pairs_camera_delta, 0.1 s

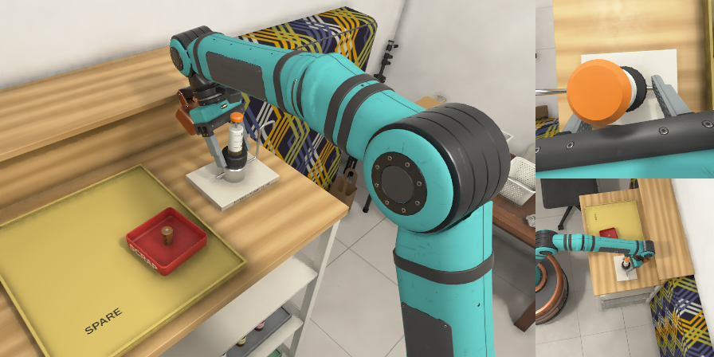R -76 -55 912, 30 88 37, -60 47 -65, 71. Camera 1438, 10 -75 -65

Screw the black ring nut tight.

position x=-1 y=+2 z=-2 rotation rx=+3.8 ry=-24.6 rz=-21.5
